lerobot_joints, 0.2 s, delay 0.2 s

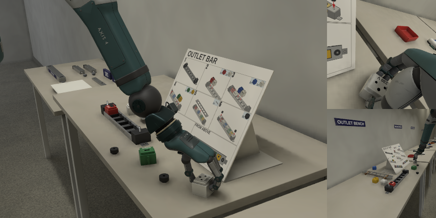R joints 50 76 79 -13 18, 498 -475 882, 17 8 -98, 45 -89 0, 42, tips 15 19 124, 24 75 126, 6 75 125. Torso joints 860. Base. Camera 61 -1153 1343, 43 84 -32, 88 -47 -6
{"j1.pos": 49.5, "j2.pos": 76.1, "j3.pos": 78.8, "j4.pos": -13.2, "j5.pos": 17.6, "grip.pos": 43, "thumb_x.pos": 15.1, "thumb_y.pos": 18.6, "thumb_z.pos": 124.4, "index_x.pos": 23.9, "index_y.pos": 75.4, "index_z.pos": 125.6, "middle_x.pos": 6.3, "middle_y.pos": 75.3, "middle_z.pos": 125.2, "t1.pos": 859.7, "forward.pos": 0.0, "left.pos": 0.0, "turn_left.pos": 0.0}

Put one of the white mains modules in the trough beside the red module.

{"j1.pos": 49.7, "j2.pos": 76.3, "j3.pos": 79.1, "j4.pos": -14.3, "j5.pos": 20.1, "grip.pos": 27, "thumb_x.pos": 15.1, "thumb_y.pos": 23.6, "thumb_z.pos": 123.5, "index_x.pos": 23.9, "index_y.pos": 73.1, "index_z.pos": 124.8, "middle_x.pos": 6.3, "middle_y.pos": 72.0, "middle_z.pos": 124.7, "t1.pos": 859.7, "forward.pos": 0.0, "left.pos": 0.0, "turn_left.pos": 0.0}
